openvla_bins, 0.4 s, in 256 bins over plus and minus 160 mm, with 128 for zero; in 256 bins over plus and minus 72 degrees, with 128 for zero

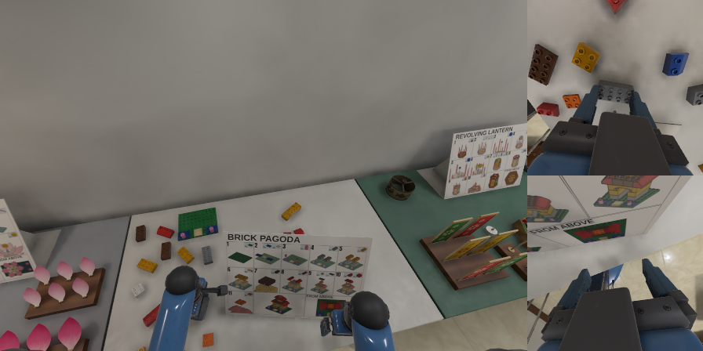R 221 438 649, 0 68 73, 100 2 -2, 94. L -202 416 735, 0 68 73, 11 -73 68, 57. Base. Camera 852, 0 -68 -73

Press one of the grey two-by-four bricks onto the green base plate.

128 128 128 128 128 128 255 127 123 124 128 128 128 126 128 128 128
